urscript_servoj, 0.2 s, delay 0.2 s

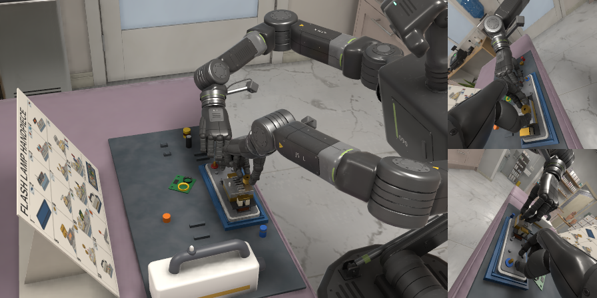R joints 102 67 -88 103 129 -51 -59, 524 -206 54, 7 26 -96, 21 94 27, 3, tips 15 34 124, 16 60 125, 7 43 74, -10 40 66, -21 39 59. L joints 128 17 -105 96 111 -42 -7, 505 -87 102, 1 0 -100, -18 98 0, 18, tips 17 -29 124, 24 -62 125, 5 -61 125, -10 -43 56, -22 -41 51. Torso joints 94. Camera 922 868 950, -28 -75 -60, -94 33 3
servoj([1.7740, 1.1702, -1.5285, 1.7909, 2.2499, -0.8903, -1.0269]) # right
rq_move(248) # right
set_thumb([0.015, 0.034, 0.124]) # right
set_index([0.016, 0.060, 0.125]) # right
set_middle([0.007, 0.043, 0.074]) # right
set_ring([-0.010, 0.040, 0.066]) # right
set_little([-0.021, 0.039, 0.059]) # right
servoj([2.2291, 0.2990, -1.8389, 1.6812, 1.9411, -0.7359, -0.1183]) # left
rq_move(208) # left
set_thumb([0.017, -0.029, 0.124]) # left
set_index([0.024, -0.062, 0.125]) # left
set_middle([0.005, -0.061, 0.125]) # left
set_ring([-0.010, -0.043, 0.056]) # left
set_little([-0.022, -0.041, 0.051]) # left
set_torso([0.094])

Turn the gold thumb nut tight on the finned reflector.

servoj([1.7548, 1.1667, -1.5359, 1.7849, 2.2514, -0.8802, -1.0462]) # right
rq_move(209) # right
set_thumb([0.014, 0.020, 0.127]) # right
set_ring([-0.010, 0.041, 0.065]) # right
set_little([-0.021, 0.039, 0.060]) # right
servoj([2.4931, 0.1859, -2.0793, 1.8557, 1.4933, -0.6134, 0.9747]) # left
rq_move(198) # left
set_thumb([0.018, -0.028, 0.123]) # left
set_index([0.024, -0.064, 0.125]) # left
set_middle([0.005, -0.065, 0.125]) # left
set_ring([-0.010, -0.042, 0.058]) # left
